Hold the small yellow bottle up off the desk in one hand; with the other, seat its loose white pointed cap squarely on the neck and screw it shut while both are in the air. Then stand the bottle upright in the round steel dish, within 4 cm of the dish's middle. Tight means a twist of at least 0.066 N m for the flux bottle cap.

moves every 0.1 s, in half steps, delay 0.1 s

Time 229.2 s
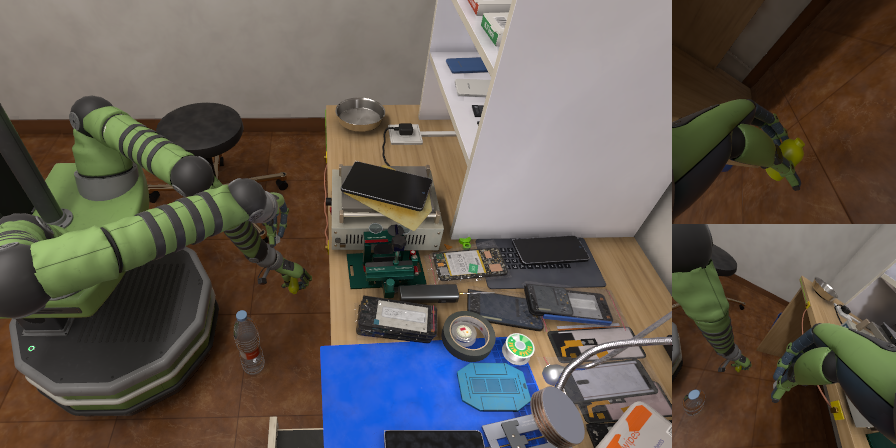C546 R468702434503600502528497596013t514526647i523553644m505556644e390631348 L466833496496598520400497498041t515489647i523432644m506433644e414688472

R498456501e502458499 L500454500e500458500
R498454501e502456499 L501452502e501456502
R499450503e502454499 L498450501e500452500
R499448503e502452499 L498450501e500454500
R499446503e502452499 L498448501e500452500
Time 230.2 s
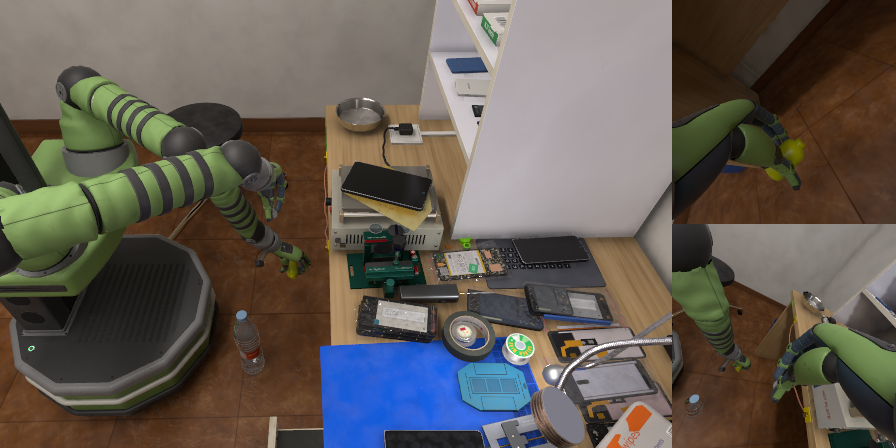C546 R468679433503600502528497596013t514526647i523553644m505556644e390607348 L467810496496598520400497498041t515489647i523433645m506433644e413664472

R499446503e500452500 L499448503e501452502
R498450501e500454500 L501450502e501454502
R498454501e502456499 L500454500e501458502
R498452501e502454499 L500452500e500454500
R497448503e502452499 L498448501e500452500
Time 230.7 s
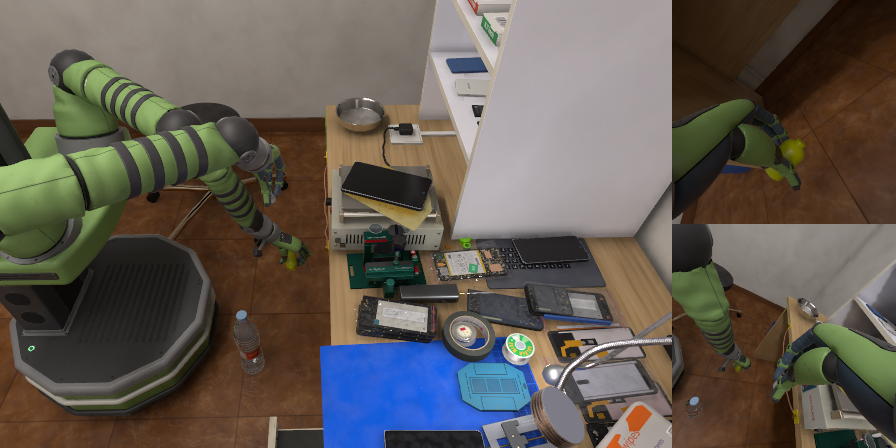C546 R468669433503600502528497596013t514526647i523553644m505556644e390598348 L467800496496598520400497498041t515489647i523433645m506433644e414655472

R497448503e502452499 L498448501e500452500
R499448503i499495497m500497499e502452499 L498448501e500452500
R498452501e502454499 L500452500e500456500
R498458501e504458499 L500458500e500462500
R496468501e504464499 L500468500e500472500
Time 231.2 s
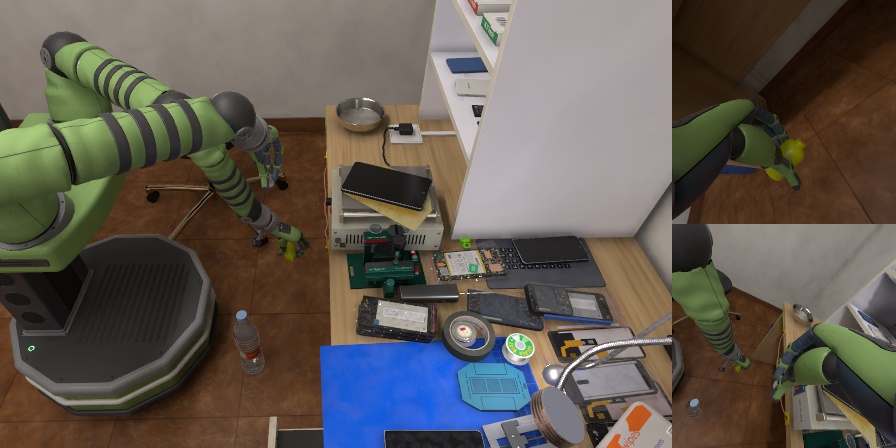C546 R468656434503600502528497596013t514526646i523553643m505556644e390584347 L467788496496598520400497498041t515489647i523433645m506433644e413642472

R499476503e504474499 L499476503e500480500
R499484503 L499484503
hold
hold
hold
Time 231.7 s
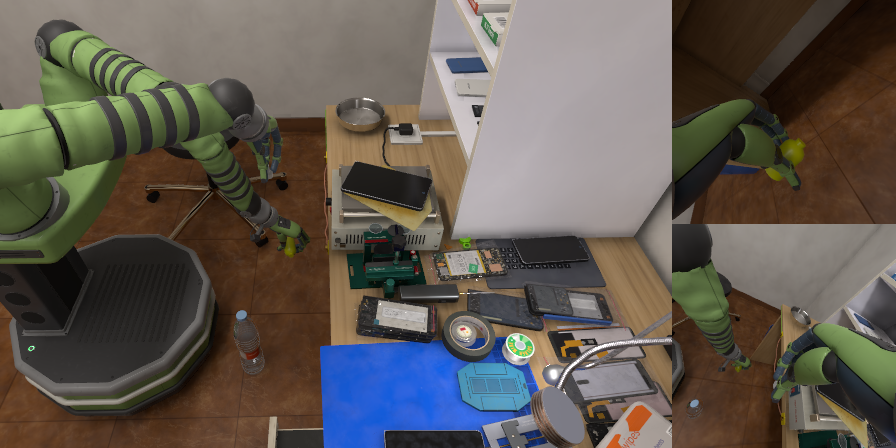C546 R468653434503600502528497596013t514526646i523553643m505556644e391581347 L467784496496598520400497498041t515489647i523433645m506433644e413639472

hold
L497482503495500498500
L496462506489498493500
L495426510479494488500
L493396511471492485500
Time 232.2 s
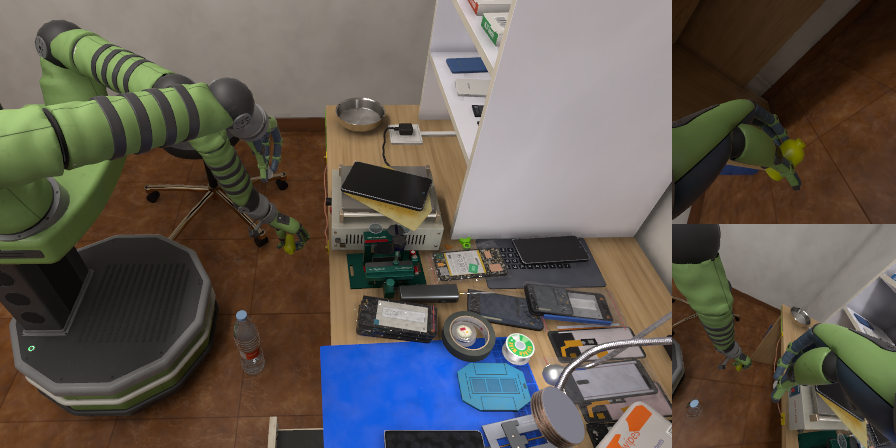C546 R468652434503600502528497596013t514526646i523553643m505556644e391581347 L466780497499599516400499497041t515489647i523433645m506433644e415636475

L492376513467490484500
L490372514464490483500
L493372515462490484500
L495374517462490484500e511398604
L495374517462488484500
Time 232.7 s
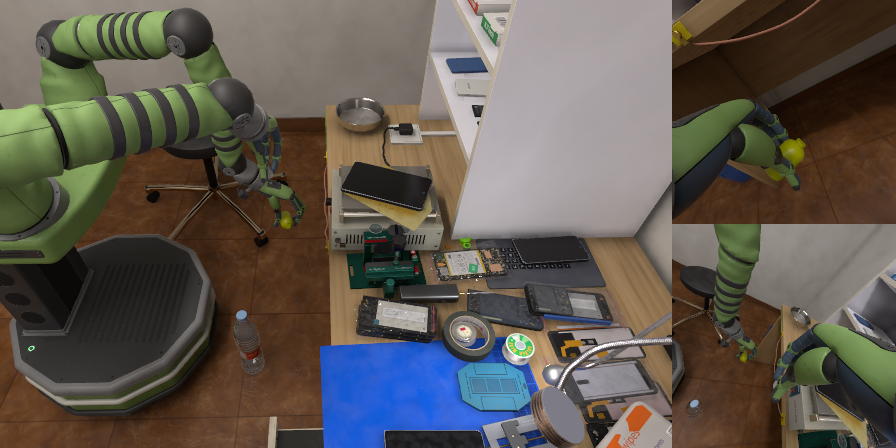C546 R468652434503600502528497596013t514526646i523553643m505556644e391581347 L466749498514598487402512487041t515489647i523433645m506433644e423604501

L496376514462488484500
L497376516464490483500
L501376515464490481500
L503376516464490481500
L509378514462490482500e466430584
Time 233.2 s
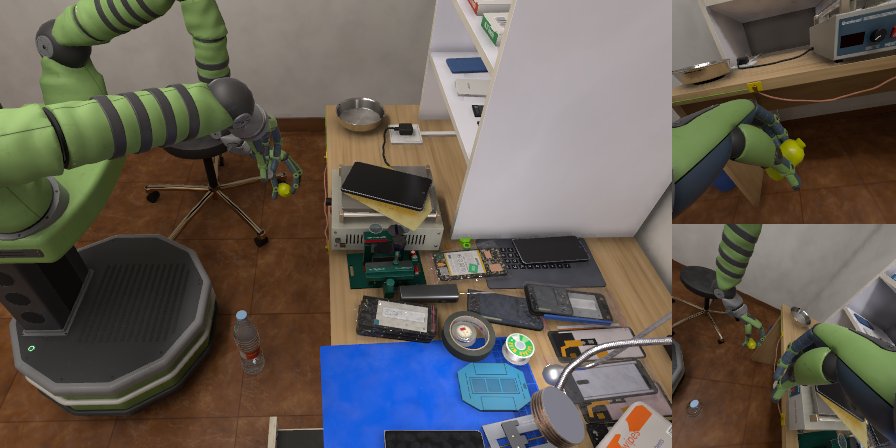C546 R468652434503600502528497596013t514526646i523553643m505556644e391581347 L466723500528589465405520475041t515489647i523433645m506433644e421588518

L514380516462490484500
Ri500496499m500496499 L520382514462490484500
L531384515464490481500
L541390515464490481500
L560400513464490481500
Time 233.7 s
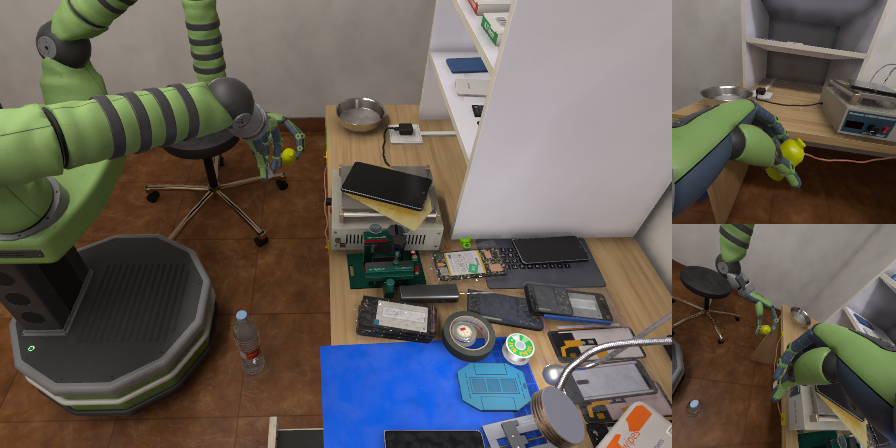C546 R468652434503600502528497596013t514527647i524553644m505556644e391581347 L472695502544570444411524461041t515489647i523433645m506433644e412573537

L575414514464490483500e486490539
L593444512464490481500e513520525
L606472511464490481500
L607512509464490483500
L596538508467490484500
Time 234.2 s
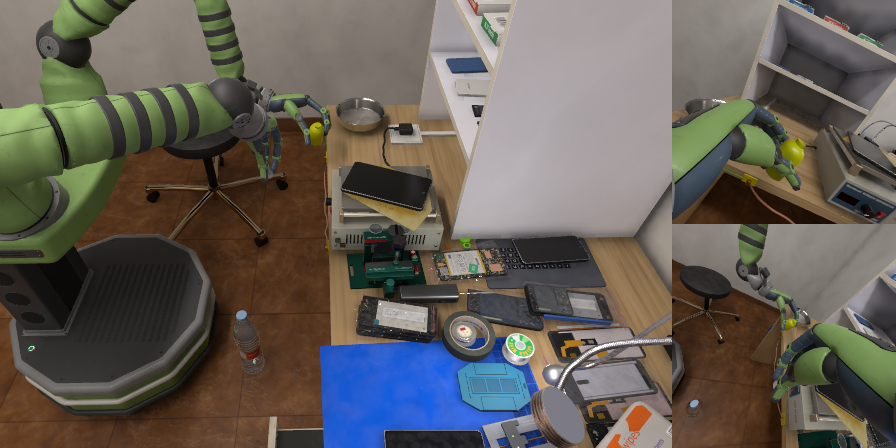C546 R468652434503600502528497596013t514527647i524553644m505556644e391581347 L496679504558542431419522446041t515489647i523433645m506433644e413577547

L573558504471490485500t501492501m500504499
L554564502476490485500
L532560501479492488500
L517552500485494493500
L505538502490496495500
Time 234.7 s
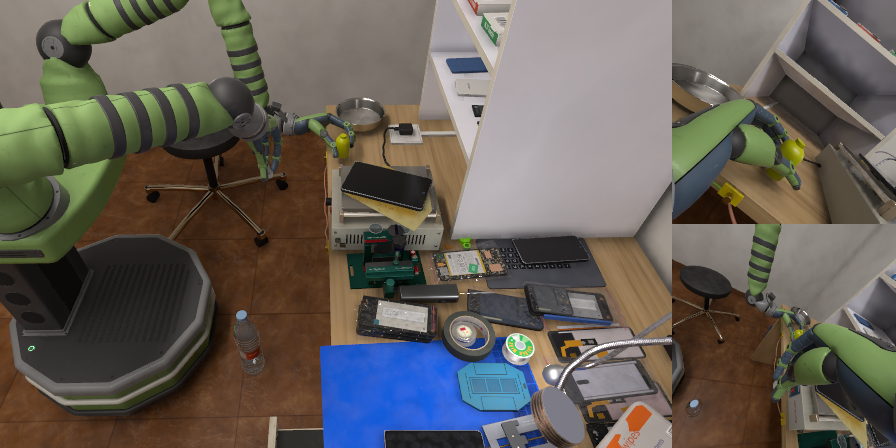C546 R468652434503600502528497596013t514527647i524553644m505556644e391581347 L509692504566523428425519437040t515488647i523433645m506433644e425599548

L500524500492498496500t501495500i500506498m500503499
L498512501t500498500i500502499m500501499
Lt500501500i500499500m500499500
Lm500499500
Lt500501500i500498500m500498500
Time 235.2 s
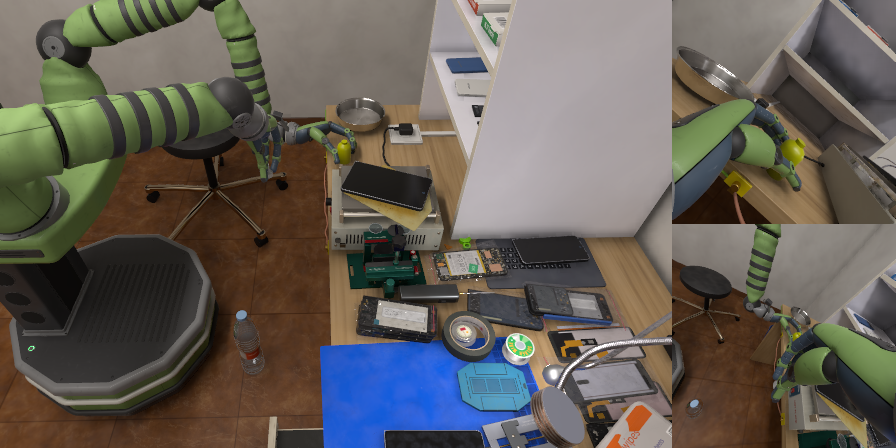C546 R468652434503600502528497596013t514527647i524553644m505556644e391581347 L509695504567519428425518436044t515490647i523431645m506432644e426604549

Rt501508500m500495498 Lt500502500i500498500m500498500
Lt500506499i499493499m500493499
Lt500508499i499492499m500492500
Lt500505499i500494499m500494500
Lt500501500i500498500m500498500
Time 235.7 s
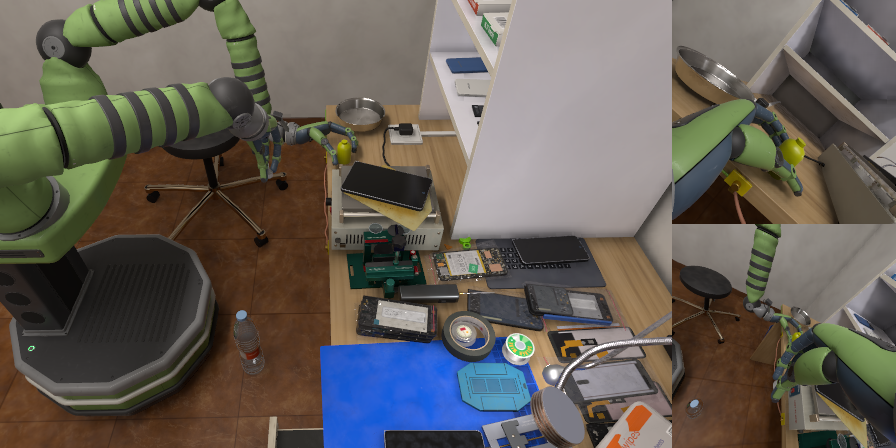C546 R468652434503600502528497596013t514527647i524553644m505556644e391581347 L509695504567519428425518436060t515497646i523422644m506423644e426604549

L498498501502500499500t500498500i500501500
L498498501504500501500i500501500e500492487
Rt501509500m500495497 L500496500511500502500e498484482
Ri498495498 L501494496524500507500
L501492496533500510500
Rt501510500 L498492494534500511500
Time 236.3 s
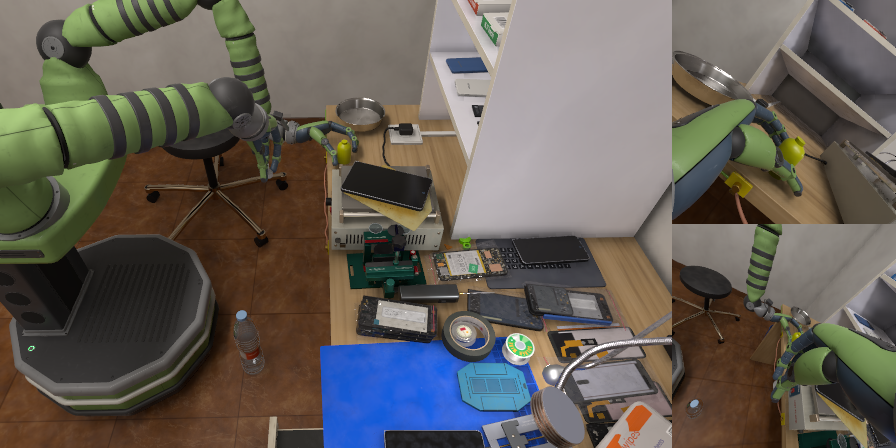C546 R468652434503600502528497596013t515526647i523553644m505556644e391581347 L509695504566528430425522438057t515495646i523423644m506424644e425599545

L499494496529500509500
L499496498521500505500
L499496498514500504500
hold
hold
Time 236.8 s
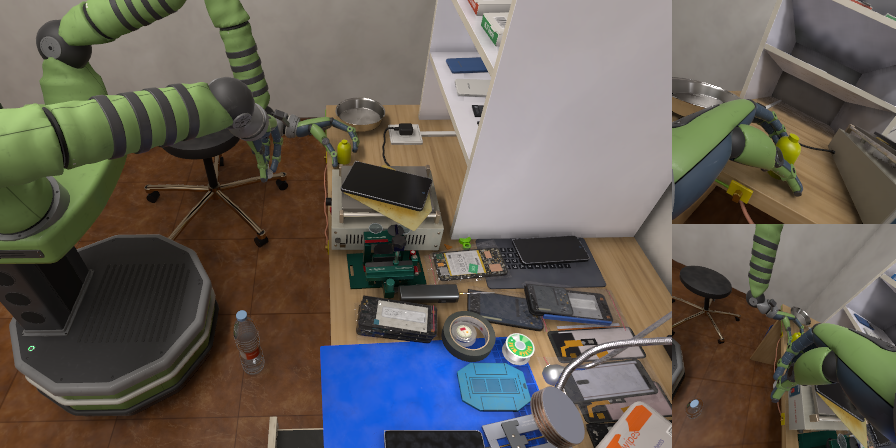C546 R468652434503600502528497596013t515527647i523553644m505556644e391581347 L509695503564544437423529443057t515495646i523423644m506424644e424593540

hold
Lt500498500i500503500m500503500
Lt500496500i500506500m500505500
Lt500496500m500505500
Lt500495501i500506500m500505500
Lt500495501i500506500m500505500
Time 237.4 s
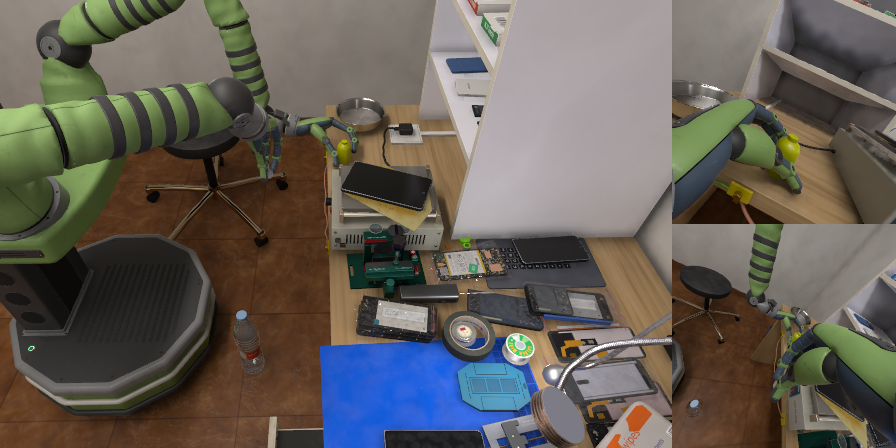C546 R468652434503600502528497596013t515527647i523553644m505556644e391581347 L509695503564545437423529443049t515492646i523428644m506428644e424593540

Lt500499500i500506500m500505500
Lt500499500i500502499m500501499
Lt500495501i500503499m500501499
Lt500489502i499505498m500502499
Lt500488501i499507498m500503499
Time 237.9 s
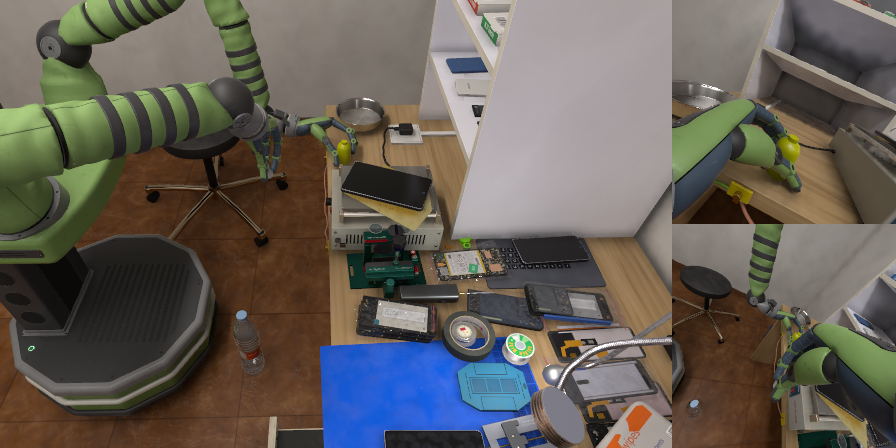C546 R468652434503600502528497596013t515527647i523553644m505556644e391581347 L509695503564545437423529443044t515490646i523431644m506431644e424593540

Li499508498m500504499
Lt501492500m500505498
hold
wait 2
Rt500510500
L496498501
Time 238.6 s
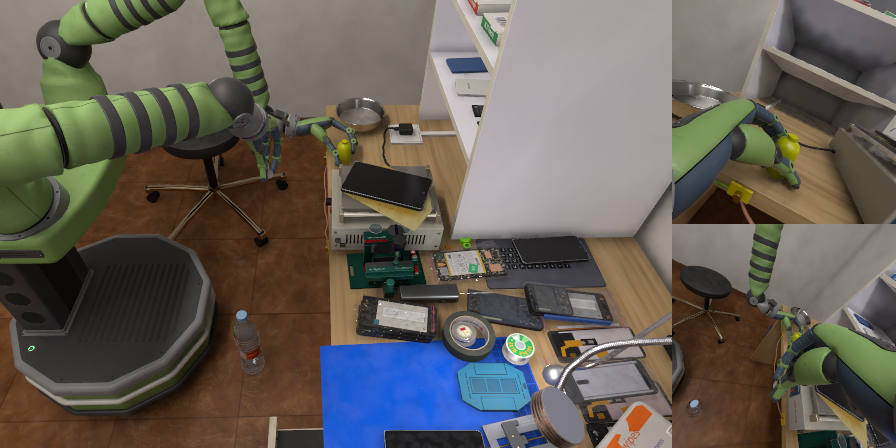C546 R468652434503600502528497596013t515527647i523553644m505556644e391581347 L509695503564545437423529443041t515487647i523431644m506431644e424593540

hold
hold
hold
R501498515499498498500 L497484499
R506498534501494497500 L494464496500504500500
R516496569501490497500 L479436482500508500500
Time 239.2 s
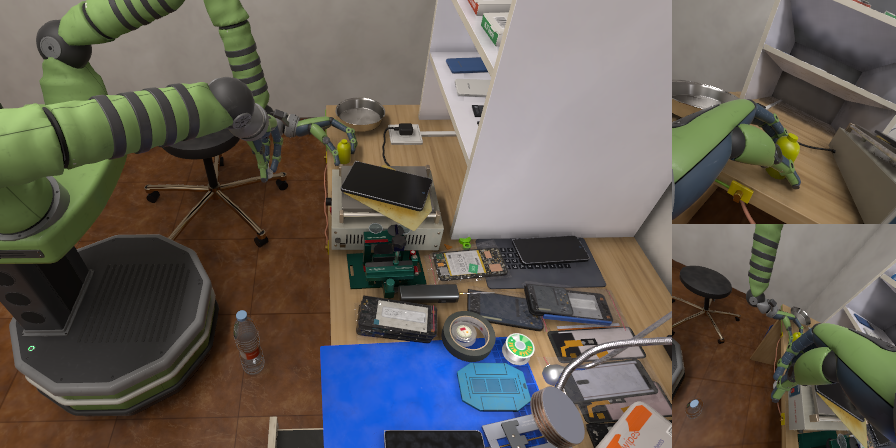C546 R468652434503600502528497596013t514527647i523553644m505556644e391581348 L509695504564545437423529443041t515487647i523431644m506431644e423593540

R526496597501486497500 L461418467502510499500
R532496614501484497500 L438418445502512499500
R531500618501484497500 L425432433500514500500e461434480
R531504618503484497500 L416452424500514500500
R530508617502484495500t500511500e576540577 L415466422500514500500
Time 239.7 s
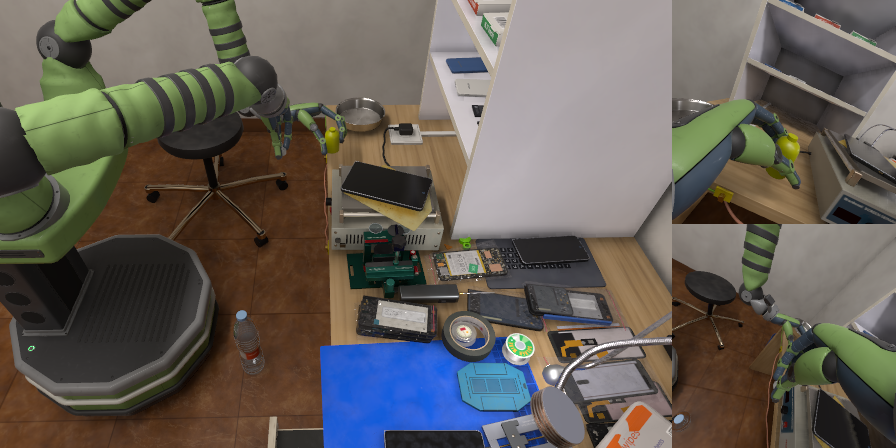C546 R475652458504600503516496599013t514527647i523553644m505556644e409586363 L497678492558545432419529450041t515487647i523432644m506431644e414575538

R526514599502486495500 L424478429500512500500
R522518579501488497500 L437486442497510499500
R514516552501492497500 L456492460
R508512533501494497500 L470494475500504500500t502492501m499504499
R501506515
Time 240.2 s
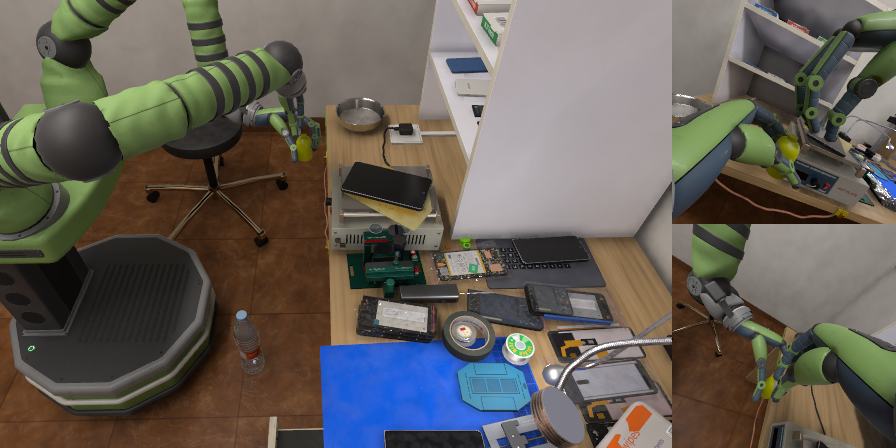C546 R480656477505600505507495600012t514527647i523553644m505556644e419592375 L483674479553545428415529456041t515487647i523432644m506431644e411572534

L492496494500502500500
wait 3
R498498501
R498500501
R499504503497500499500 L500498500501500497500
R499510503 L501498502503500497500
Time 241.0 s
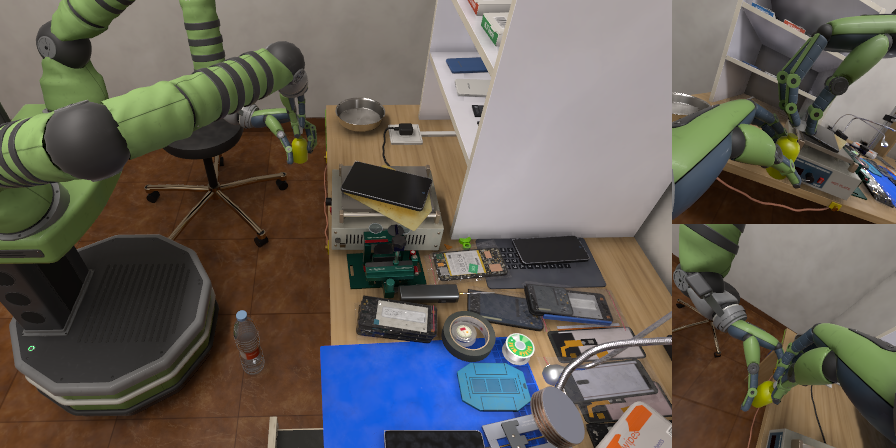C546 R481657478506600505505494600012t514527647i523553644m505556644e420593376 L481674477552545427415529457040t516486647i523431644m506431644e411571533

R499512503497500499500
R498512501 L498498501501500497500
hold
R498504501
hold
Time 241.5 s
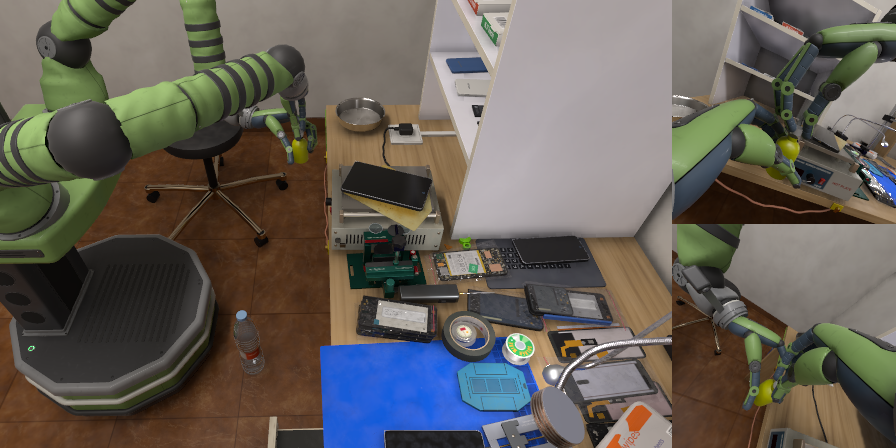C546 R481659479507600504505496600012t514527647i523553644m505556644e421593377 L481674477553545428415531457040t516486647i523432644m506431644e411572533

hold
Lt500493501
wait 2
R498500501499520498500t502513499i499493498m500493497 Lt501490500i499510497m501505498
R497500503499542498500t502521498i498489496m500491496 Lt501483500i499514496m501507498
R495500504498562501500t503522498 Lt501482500
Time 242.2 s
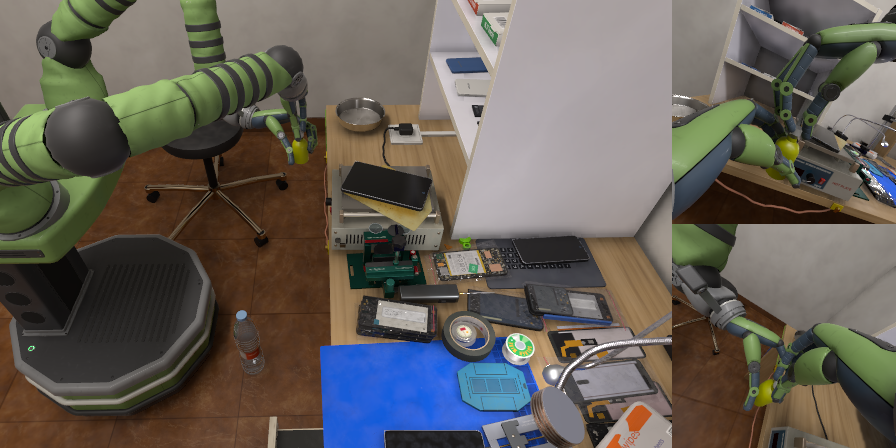C546 R481659479508600503517496599012t514527646i523552644m505556644e418589378 L481674477553545428415531457039t515485647i523432644m506431644e411572533

R495502504498570501500t502523499i498489496m500490496 Lt501481500i498516495m500508497
R497502503500574500500 Lt502483500m499509497
R499500503499572498500e440390595
R499500503499568498500
R499500503499566498500
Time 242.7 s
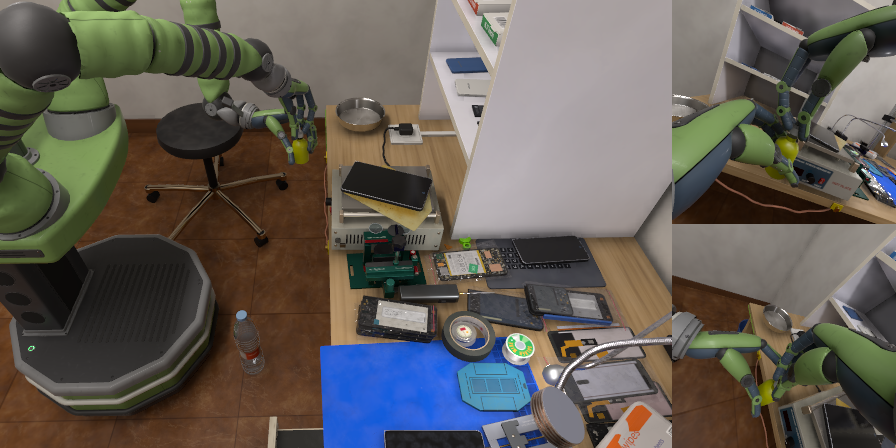C546 R481660480507600498566497575010t514529647i523552644m505557644e406563395 L481674477553545428415531457038t513484647i522432644m506431644e412572533

R499500503499566498500 Lt504483501
R499500503500568500500
R501500502499572498500e469472594
R501500502499578498500
R503500501497594499500
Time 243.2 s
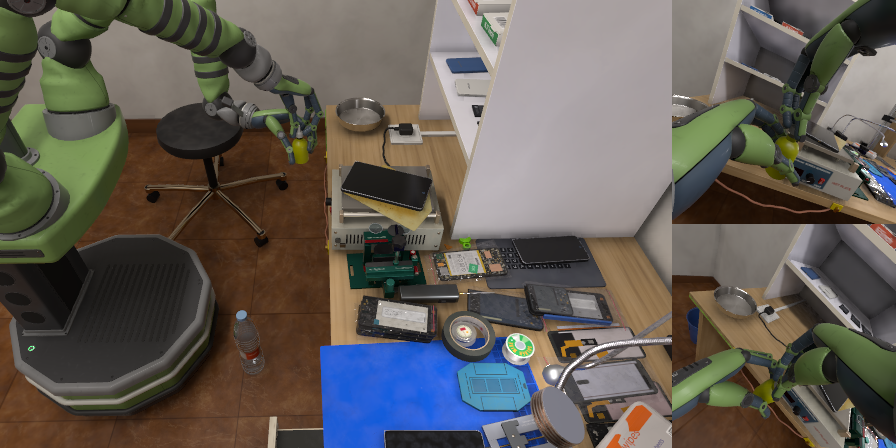C546 R481659480505600495596496529010t514529647i523551644m505557644e396553417 L481674477553545428415531457037t514483648i522432644m506432644e412572533

R503500503497608499500
R503500503497616499500t503521498m500489495
R503502501497618499500
R502502499498618501500
R502502499498618501500
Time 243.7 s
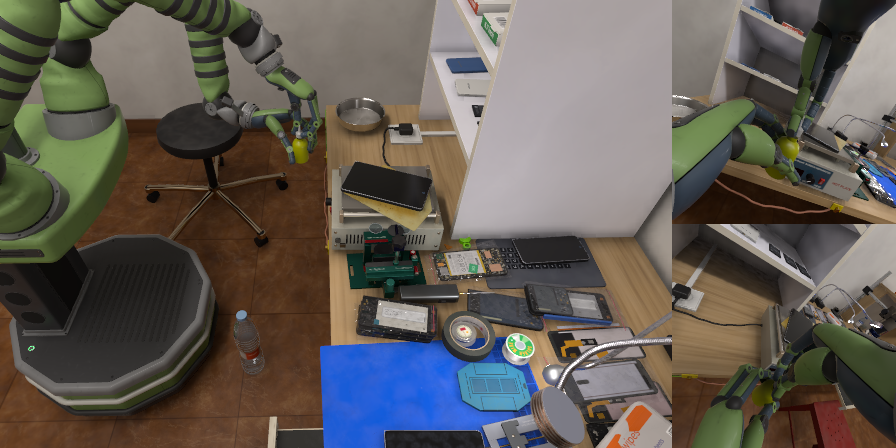C546 R482659480500600493587497451010t514528647i523551644m505557644e397557435 L481674477553545428415531457037t515483648i522432644m506432644e411572533

R502500499496616501500
R501500497496612501500
R499500498499594503500
R499500496499570503500t502515499i498493497m500492497e540566528
R497500499499538503500t501504500i499498499m500498499
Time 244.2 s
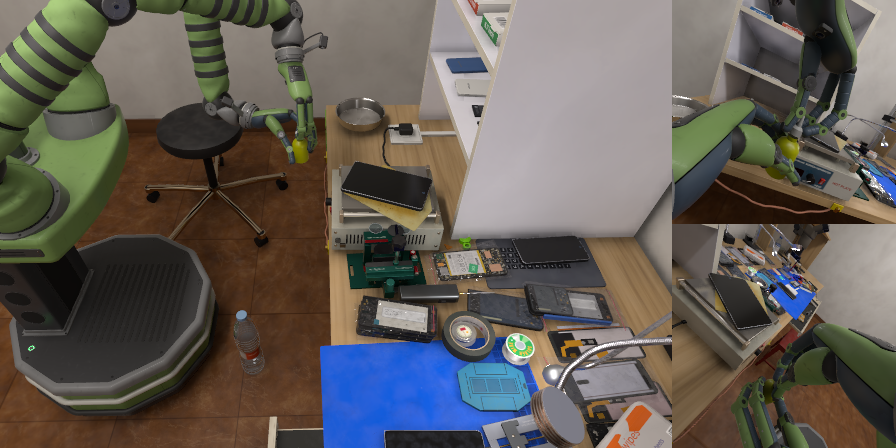C546 R483659480494600495520497402010t514528647i523551644m505557644e406573453 L481674478553545428415532457037t515483648i523432644m506432644e411572533

R497500499498516501500t500499500i500501500m500501500
Rt500499500i500501500m500502500
R497500497500500500500t500499500i500502500m500502500
Rt500498501i500502500m500503500
R497500499t500495501i500507500m500504500
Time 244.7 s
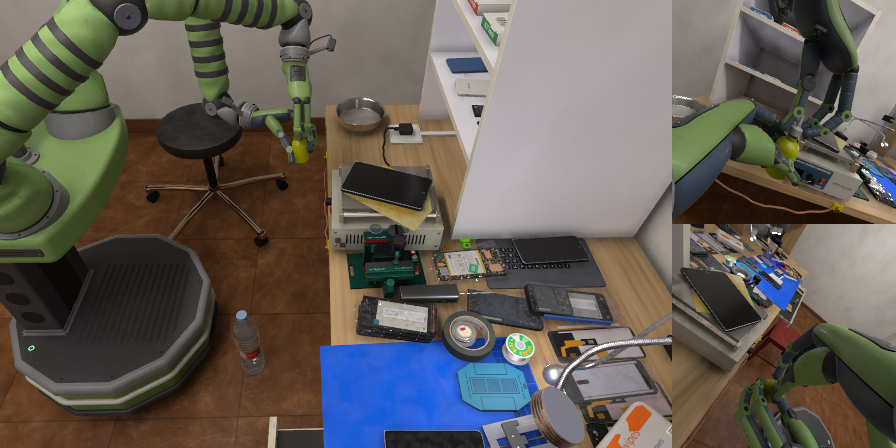C546 R483660480493600495509496400017t514525647i524554644m505559644e409578454 L481674478553545428415532457037t515483648i523432644m506432644e412572533

Rt501494500i500508500m500502500
Rt501495499i500506499
Rt501499499i500502499
R497498499500494500500
R497498499500474500500t500502500
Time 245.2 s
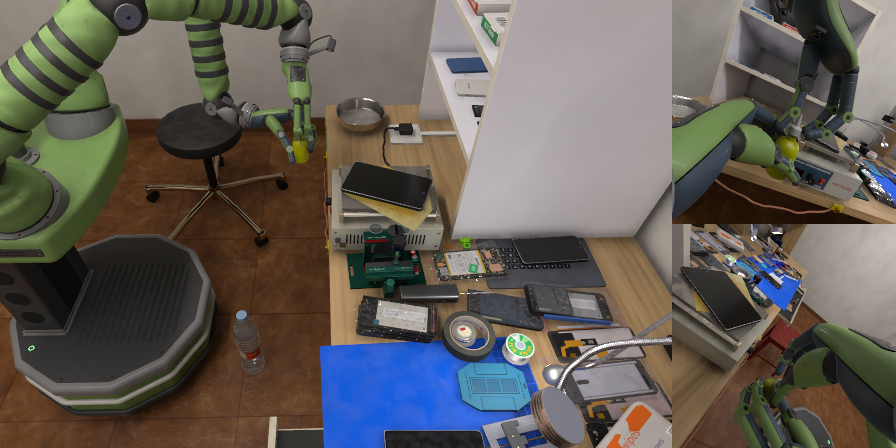C546 R483660480493600495509496400027t515519647i524562643m505561644e409578455 L481674478553545428415531457037t515483648i523432644m506432644e412572533

R496498499499448498500
R494496500501414497500
R492496501501388497500e454416436
R490496501501374497500e453414415 Lt501484499
R489498500501370497500
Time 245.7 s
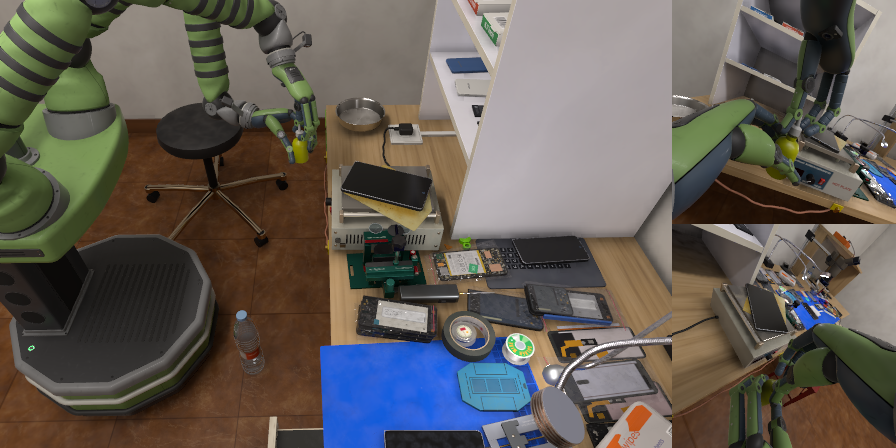C546 R482660480498600492570496429026t515520647i523561643m505561644e400563444 L481674478553545428415531457037t515484648i523432644m506432644e411572533

R490498497501368497500
R492498494501370497500
R492498494502380499500
R492498494504390499500
R495498493504406501500
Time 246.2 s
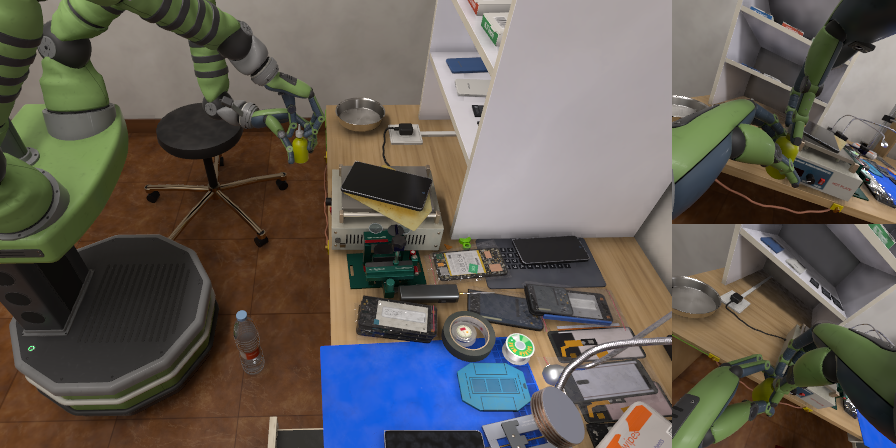C546 R481660480506600494598495520026t515521647i523561643m505561644e395552421 L481674478553545428415531457038t514485647i523432644m506431644e411572533

R498498494504422499500
R501498496502436499500
R501498496502442499500
R502498495503444501500
R502498495503444501500
